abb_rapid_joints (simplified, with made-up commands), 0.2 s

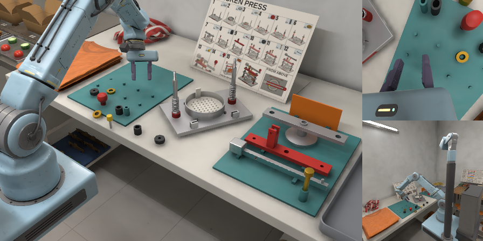R joints -6 50 16 84 -53 100 -37, 546 88 929, -45 -36 -82, -60 80 -2, 42. Torso joints 532. Base. Camera -251 -755 1580, 63 51 -59, 62 -78 -2
MoveAbsJ [-5.8,50.2,15.9,84.0,-53.3,99.7,-37.1], v10, fine, tool0;
g_MoveTo 41.6;
Set_torso [532.4];
Set_base [0.0,0.0,0.0];

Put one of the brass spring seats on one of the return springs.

MoveAbsJ [-8.3,51.3,17.5,85.4,-44.9,97.1,-23.9], v400, fine, tool0;
